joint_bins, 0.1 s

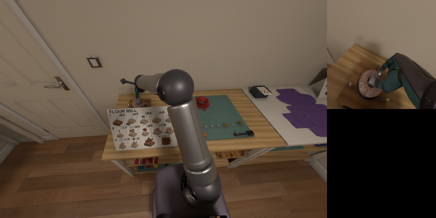R joints -26 38 0 81 -14 22 43, 647 297 202, 1 26 -97, 100 -2 0, 17, tips 16 23 124, 15 67 125, 6 44 65, -10 42 58, -22 41 53. Torso joints 726. Base. Camera 20 149 758, 65 -5 -76, -8 -100 0

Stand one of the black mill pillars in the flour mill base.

128 128 128 128 128 128 128 52 128 129 128 128 128 128 128 128 130 128 127 129 128 128 129 128 128 128 128
